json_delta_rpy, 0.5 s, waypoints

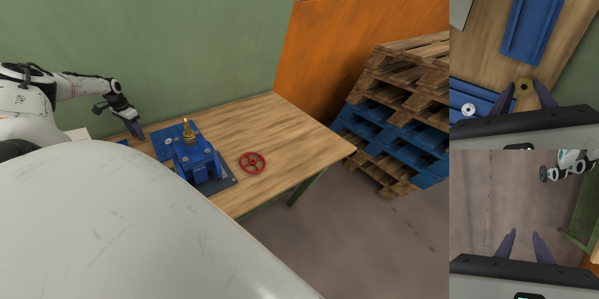R 382 -588 1128, 0 0 -100, 40 92 0, 45. L 273 753 794, 0 0 -100, -18 98 0, 55. Base. Head 40 49. Camera 130 50 1325, 50 43 -75, 64 -76 0

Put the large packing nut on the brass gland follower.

{"left": {"position": {"x": 0.0, "y": -0.1, "z": 0.1}, "grip": 0.31}}
